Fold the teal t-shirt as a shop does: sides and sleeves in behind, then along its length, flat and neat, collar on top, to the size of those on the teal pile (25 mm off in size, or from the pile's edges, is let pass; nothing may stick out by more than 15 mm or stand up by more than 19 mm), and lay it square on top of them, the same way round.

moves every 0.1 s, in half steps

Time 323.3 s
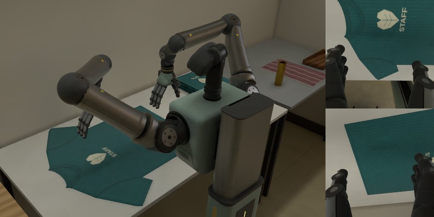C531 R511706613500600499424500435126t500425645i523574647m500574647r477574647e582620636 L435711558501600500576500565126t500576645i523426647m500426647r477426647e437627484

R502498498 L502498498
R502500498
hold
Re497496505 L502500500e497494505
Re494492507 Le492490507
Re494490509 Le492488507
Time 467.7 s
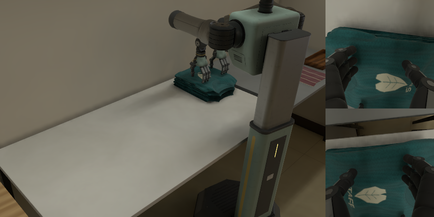C531 R600742785500600500569500427090t500445645i523553647m500553647r477553647e664632773 L564742751501600500432501573089t500554645i523447647m500447647r477447647e526634699

R500520498 L500520498
R499520496 L500520498
R499520496 L501520496
R500518498 L499520496
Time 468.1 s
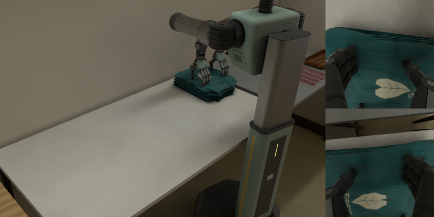C531 R600747785500600500569500427090t500445645i523553647m500553647r477553647e663635773 L564747751501600500432501573089t500554645i523447647m500447647r477447647e527637699

R500518498 L498518498
R500516498 L500516498
R500514498 L500512498
R501510496 L500508498
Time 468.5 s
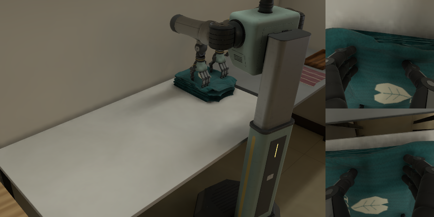C531 R600749785500600500569500427090t500445645i523553647m500554646r477553647e662637772 L564750751501600500432501573089t500554645i523447647m500447646r477447647e527639699

Lt500501500
hold
Rm500499500
Rt500500499
R500504498 L500500498
R500496498 L500492498
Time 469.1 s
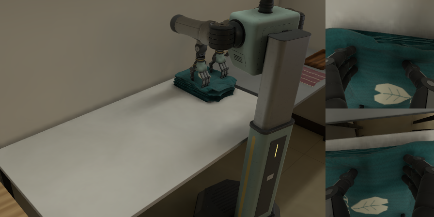C531 R600749785501600500569500427090t500446645i523553647m500553646r477553647e661637772 L564750751501600500432501573090t500554645i523447647m500447646r477447647e528639699

R501484496 L498482498r500499500
R501474496m500499501 L498472498
R501468496i500501500 L501466496
R501464496t500500501 L501464496
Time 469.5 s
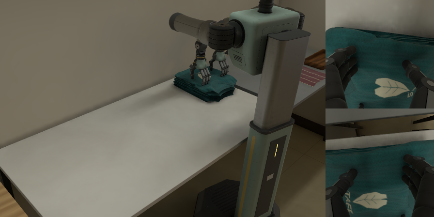C531 R600746785501600500569500427090t500446644i523553647m500553647r477553647e663635773 L564746751501600500432501573090t500555645i523447647m500447646r477447647e526636699

R501464496i500501500 L499466496r500501500
R501470496i500499500e498480502 L499470496
R500476498m500501499 L498476498
R498486498 L498486498
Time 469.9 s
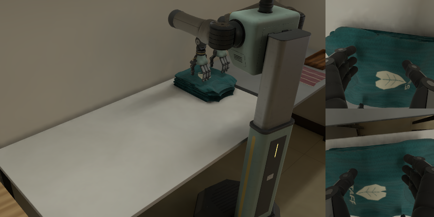C531 R600738785500600501569500427089t500445645i523553647m500552647r477553647e664630773 L564739751501600500432501573090t500555645i523447647m500447646r477447647e525632698

hold
hold
hold
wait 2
L503500496
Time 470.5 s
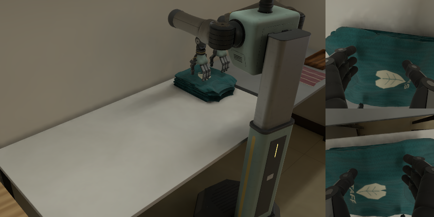C531 R600738785500600501569500427090t500445645i523553647m500553646r477553647e664630773 L564738751501600500432501573090t500555645i523447647m500447646r477447647e525632698

hold
hold
R498498500 L496498499
R488498516 L481500510
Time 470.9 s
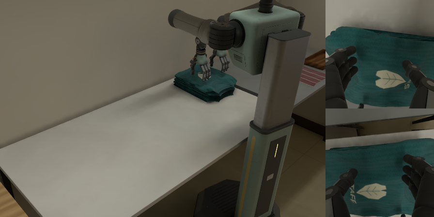C531 R600738786500600501569500427090t500445645i523553647m500553646r477553647e664630773 L564738751501600500432501573090t500555645i523447647m500447646r477447647e525632698

R477500532 L466502524
R471502541 L459502528
R471504541 L457504528
R477512532 L466514524
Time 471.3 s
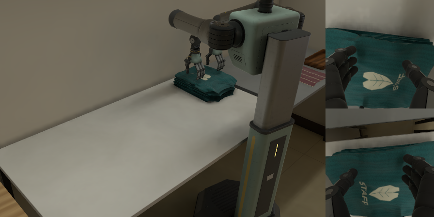C531 R594739795500600500569500427090t500445645i523553647m500553646r477553647e657631772 L555740758501600500432501573090t500555645i523447647m500447646r477447647e526633699

R483522523 L476524516
R492524511 L489524506
R498520502 L496520501
R501518496 L500518498
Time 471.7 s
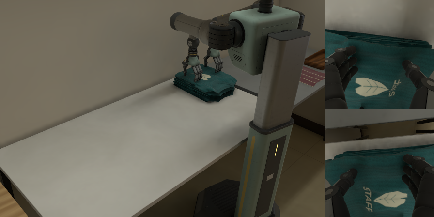C531 R592744798500600500569500427090t500445645i523553647m500553646r477553647e652635771 L553745760501600500432501573090t500555645i523447647m500447646r477447647e527636700

R500518498 L501518496
R500514498 L500514498
R500510498 L500510498
R500508498 L500508498
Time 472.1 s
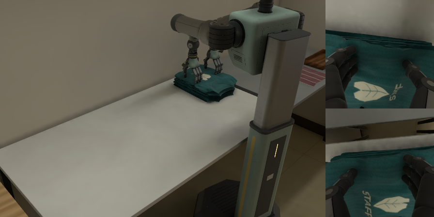C531 R592748798500600500569500427090t500445645i523553647m500553646r477553647e651637770 L553748760501600500432501573090t500555645i523447647m500447646r477447647e528639700

R501508496 L499508496
R501508496 L499508496
R501508496i500501500m500499501 L501508496
hold
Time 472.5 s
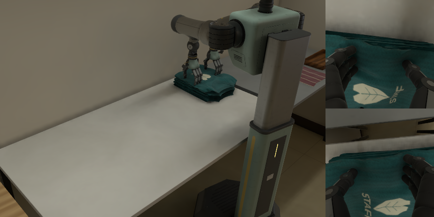C531 R592749798500600500569500427090t500445645i523553647m500553646r477553647e650639770 L553750760501600500432501573090t500555645i523447647m500447646r477447647e529640700

L498502498r500499500
hold
hold
Rt500500499
hold
hold
Rt500499500
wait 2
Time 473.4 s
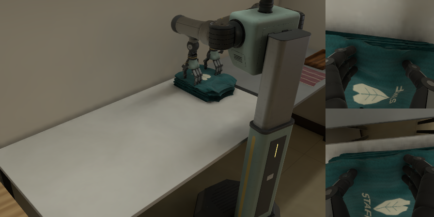C531 R592749798501600500569500427090t500445644i523553647m500553647r477553647e650639770 L553750760501600500432501573090t500555645i523447647m500447646r477447647e529640700

R501506496 L500504498m500501501
L500510498
R501506496
Lt500499500
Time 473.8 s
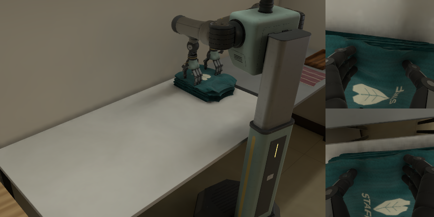C531 R592749798501600500569500427090t500445645i523553647m500553647r477553647e650639770 L553751760501600500432501573090t500555645i523447647m500447647r477447647e529640700

Lr500501500
Rt500500501
Lt500500501
Lm500502500
hold
Rm500499500
R501500496i500500501 L499498496
R501492496 L499492496t500500499
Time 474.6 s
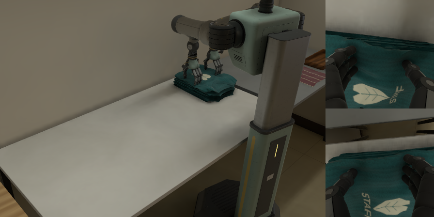C531 R592749798501600500569500427090t500445645i523553647m500553647r477553647e650639770 L553750760501600500432501573089t500555646i523447647m500447647r477447646e529640700

R498488498 L498488498
R499486496 L500482498
R501482496t500500499i500500499 L501478496
R501480496 L501480494m500499500
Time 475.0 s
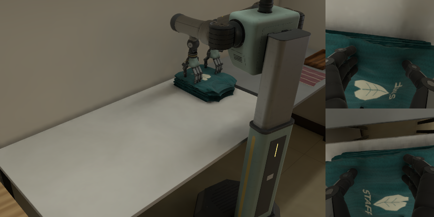C531 R592746798500600500569500427089t500445645i523553647m500552647r477553647e651637771 L553747760501600500432501573089t500554645i523447647m500448647r477447646e528638700

R503478495m500501500 L503478495m500499500
R504478491 L506476493e501484504
R504476489 L508476493e502484502
R507476485 L510478490e500486500
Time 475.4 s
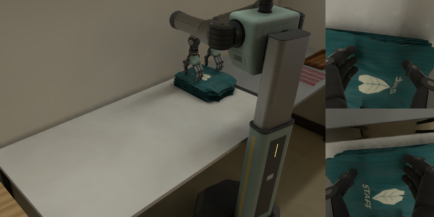C531 R593741796500600501569500427090t500445645i523553646m500553647r477553647e654634771 L554742759501600500432501573089t500554645i523447647m500447647r477447646e527635699

R513482478 L516482483
R519490469 L525488477
R521492466 L530490474
R521490466 L530490474
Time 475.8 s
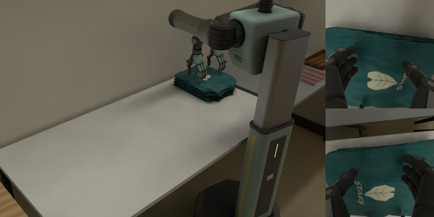C531 R597739790500600501569500427090t500445645i523553646m500553647r477553647e660632772 L560739755501600500432501573089t500554645i523447647m500447647r477447646e526632699

R521490468 L530492474
R519492467e516490503 L528492473
R513496478 L516494483
hold
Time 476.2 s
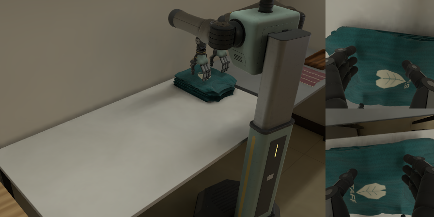C531 R600738785500600501569500427090t500445645i523553646m500553647r477553647e664630773 L564738751501600500432500573089t500554645i523447647m500447647r477447646e525632698

hold
hold
hold
hold
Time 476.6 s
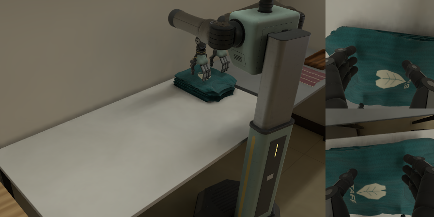C531 R600738785500600500569500427090t500445645i523553646m500553647r477553647e664630773 L564738751501600500432501573089t500554645i523447647m500447647r477447646e525632698

R519496496500490500500t500502500i500498500m500498500r500498500 L500498482500510500500t500498500i500501500m500501500r500502500
R538494496500482500500t500505500i500495500m500495500r500495500 L497496467500518500500t500495500i500505500m500505500r500505500
R544494495500478500500i500494500m500491500 L494494460502522500500i500508500m500508500r500505500
R542494492500478500500i500494500m500495500r500495500 L494494462502522500500i500505500m500504500r500505500
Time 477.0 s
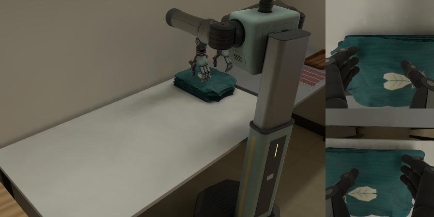C531 R608737785500600500578500437081t500449645i523549646m500548647r477549647e670629773 L564738745501600500442500582081t500551645i523452647m500452647r477451646e521630696

R542494492500478500500t500503500i500495500m500495500r500495500 L494494462500522500500t500497500i500505500m500505500r500505500
R542496494500478500500t500504500i500495500m500495500r500494500 L494496462500520500500t500496500i500505500m500505500r500505500
R544500495500486500500t500507500i500495500r500495500 L494500462500514500500t500493500r500505500
R544504495500494500500t500510500i500495500m500495500r500495500 L492504460t500490500i500505500m500505500r500505500
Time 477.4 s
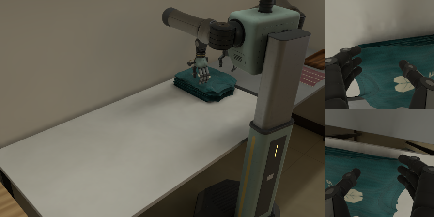C531 R617737784500600501585500448072t500453645i523543646m500543647r477543647e680627773 L563738737501600500453500588072t500547645i523457647m500457647r477457646e517629692

R544506495i500495500m500495500r500495500 L491506457500502500500i500505500m500505500r500505500
R544506493500498498500t500502500i500496500r500495500 L489506455500502500500t500498500r500505500
R544504493500496498500t500503500i500497500 L489506455500504500500t500497500i500503500m500503500
R540506494t500503500r500499500 L490508459t500496500
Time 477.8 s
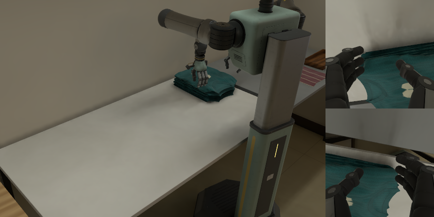C531 R627739784500600501586500450063t500458645i523539646m500539647r477539647e688628772 L560739728501600500455500589062t500541645i523461647m500461647r477461646e511629688

R525512497t500507500i500497500m500497500r500498500 L495514474t500499500
R509518498t500501500i500499500m500499500r500499500 L498518491t500498500i500502500m500502500r500502500
R498522498 L500522498t500500501i500501500m500501500r500500501
R498520498 L500522498r500500501
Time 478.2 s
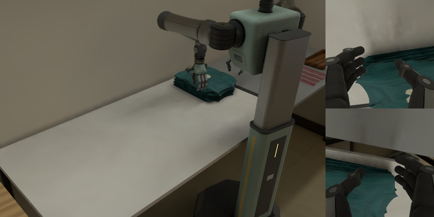C531 R629743784501600501586500450059t500461645i523538646m500537647r477538647e690630771 L560744726501600500455500589059t500539645i523462647m500462647r477462647e510632687

R498516498 L500518498r500499500e509508508
R499514496 L500514498
R499514496 L500514498
R498514498 L500516498
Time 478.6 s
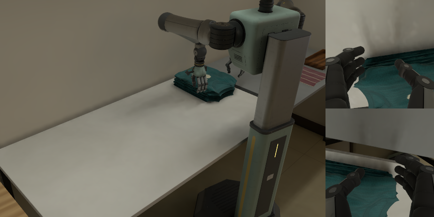C531 R629747783501600501586500450059t500460645i523538646m500537647r477538647e689632772 L560747726500600500455500589059t500540646i523462647m500462647r477462647e511634688

R498514498 L500514500
R498512498 L500512500
R498506498 L500508498
L501502496
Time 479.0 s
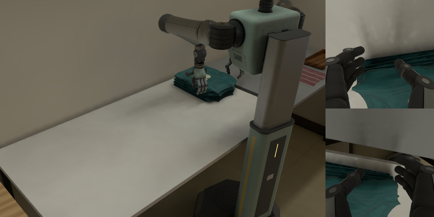C531 R629749784501600501586500450059t500460645i523538646m500537647r477538647e688633772 L560750726500600500455500589059t500540646i523462647m500462647r477462647e512636688

L501498496
hold
hold
R492500498 L497498505
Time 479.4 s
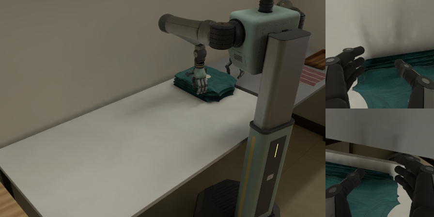C531 R629749783500600501586500450059t500460645i523538646m500537647r477538647e688633772 L560750726500600500455500589059t500540646i523462647m500462647r477462647e512636688

R485502501 L494498511
R481502502 L493498515
R481500502 L495498513
R486500497 L500498508
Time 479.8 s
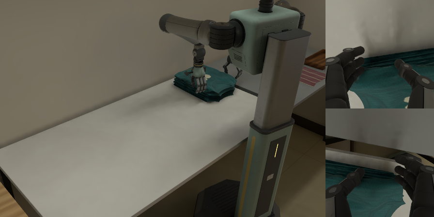C531 R625750784501600501586500450059t500460645i523538646m500537647r477538647e684634772 L559750730500600500455500589059t500540646i523462647m500462647r477462647e513636689

R491500492 L503500505
R493500492 L507502504
R493500492 L507502504
R494502491 L505502503
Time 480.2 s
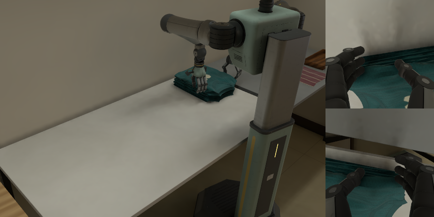C531 R624751783501600501586500450059t500460645i523538646m500537647r477538647e683635772 L561750731500600500455500589059t500540646i523462647m500462647r477462647e515636690

R494502491e487496501 L505502503
R492500490 L507500504
R491500492 L507500504
R494502491 L505502503
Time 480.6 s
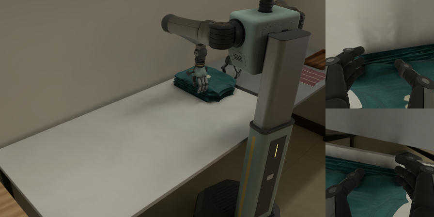C531 R622751782501600501586500450059t500460645i523538646m500537647r477538647e681634773 L562751733500600500455500589059t500539646i523462647m500462647r477462647e516637691

R494502491 L505502503
R492502490 L505500503t500500499
R492502490 L505500503
L504500501
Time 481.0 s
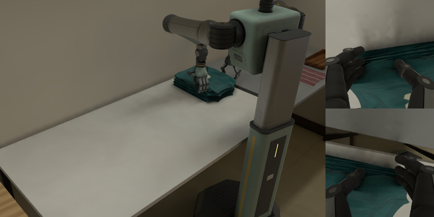C531 R621752781501600501586500450059t500460645i523538646m500537647r477539646e680635773 L563751734500600500455500589059t500539645i523462647m500462647r477462647e517638693

R495500493
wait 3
Rr500498500
hold
Rr500497501 L498500498
hold
hold
Rr500496500
hold
hold
Lt500501501
hold
Rr500496500
hold
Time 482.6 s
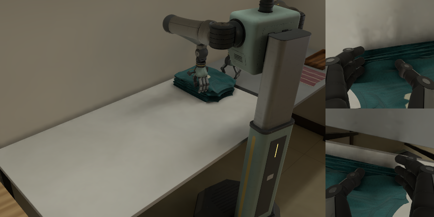C531 R621752780501600500587499450059t500460645i523538646m500537647r477539647e680635773 L563752734500600500455500589060t500540645i523462647m500462647r477462647e518638693

hold
hold
hold
hold
hold
Lt500500499
Rr500495500
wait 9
Lt500500501
hold
hold
Rr500495499
hold
hold
Rr500495500
hold
hold
Rr500496500 Lt500500499
hold
hold
Rr500497500
hold
Rr500498500
Rt500500501r500498501
hold
Rr500498501
R502500500 L495498493
